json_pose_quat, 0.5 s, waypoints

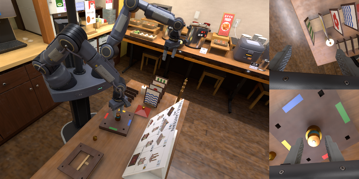R 408 68 84, 1 0 -100, 12 -99 0, 42. L 344 518 352, 0 0 -100, 3 -100 0, 87. Base. Camera 928 -292 772, -59 53 -61, 60 79 11
{"right": {"position": [0.408, 0.068, 0.084], "rotation": [0.001, -0.998, -0.062, -0.003], "gripper": 0.042}, "left": {"position": [0.344, 0.518, 0.352], "rotation": [0.002, 1.000, 0.013, -0.002], "gripper": 0.087}, "base": [0.000, 0.000, 0.000]}

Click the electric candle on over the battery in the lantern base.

{"right": {"position": [0.342, -0.007, 0.194], "rotation": [0.001, -0.977, -0.213, 0.001]}, "left": {"position": [0.275, 0.444, 0.204], "rotation": [-0.001, 0.987, 0.159, -0.002], "gripper": 0.068}}
